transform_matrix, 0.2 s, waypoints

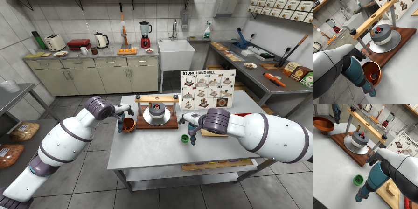R 509 -169 113, -1 0 -100, 96 29 -1, 119, tips 21 -14 152, 34 129 154, 9 128 155. L 586 198 105, 0 0 -100, -96 30 0, 119, tips 22 12 152, 34 -127 155, 9 -128 155. Base. Head 1 44. Camera 129 1 689, 72 1 -69, 1 -100 0
right matrix: -0.287 0.958 -0.010 0.509 0.958 0.287 -0.001 -0.169 0.002 -0.010 -1.000 0.113; gripper: 0.119; thumb: 0.021 -0.014 0.152; index: 0.034 0.129 0.154; middle: 0.009 0.128 0.155
left matrix: -0.295 -0.955 0.004 0.586 -0.955 0.295 -0.002 0.198 0.000 -0.005 -1.000 0.105; gripper: 0.119; thumb: 0.022 0.012 0.152; index: 0.034 -0.127 0.155; middle: 0.009 -0.128 0.155
base: 0.000 0.000 0.000
head: 0.009 0.767

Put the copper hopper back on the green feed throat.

right matrix: -0.287 0.958 -0.010 0.509 0.958 0.287 -0.001 -0.170 0.002 -0.010 -1.000 0.113; index: 0.034 0.130 0.154; middle: 0.009 0.130 0.155
left index: 0.034 -0.128 0.155
